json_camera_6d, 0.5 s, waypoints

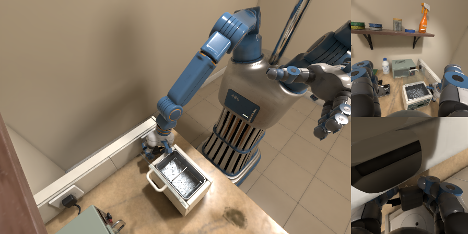R -77 144 730, -26 79 55, -90 0 -43, 34, tips 0 -29 116, 15 22 115, -18 32 118. L 246 -37 347, -90 37 -21, -43 -79 45, 115, tips 0 72 116, 15 -71 117, -15 -71 117. Camera 729, 0 -63 -78
{"right": {"position": [-0.077, 0.144, 0.730], "rotation": [0.342, 0.613, -0.712, -0.902, 0.002, -0.432], "gripper": 0.034, "thumb": [0.000, -0.029, 0.116], "index": [0.015, 0.022, 0.115], "middle": [-0.018, 0.032, 0.118]}, "left": {"position": [0.246, -0.037, 0.347], "rotation": [0.000, -0.494, -0.869, -0.427, -0.786, 0.447], "gripper": 0.115, "thumb": [0.000, 0.072, 0.116], "index": [0.015, -0.071, 0.117], "middle": [-0.015, -0.071, 0.117]}}

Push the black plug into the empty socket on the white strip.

{"right": {"position": [-0.028, 0.109, 0.754], "rotation": [0.084, 0.658, -0.748, -0.944, -0.189, -0.272], "gripper": 0.016, "thumb": [0.000, -0.018, 0.111], "index": [0.015, 0.018, 0.114], "middle": [-0.015, 0.017, 0.113]}, "left": {"position": [0.246, -0.038, 0.347], "rotation": [0.001, -0.495, -0.869, -0.427, -0.786, 0.447], "gripper": 0.115, "thumb": [0.000, 0.072, 0.116], "index": [0.015, -0.071, 0.117], "middle": [-0.015, -0.071, 0.117]}}
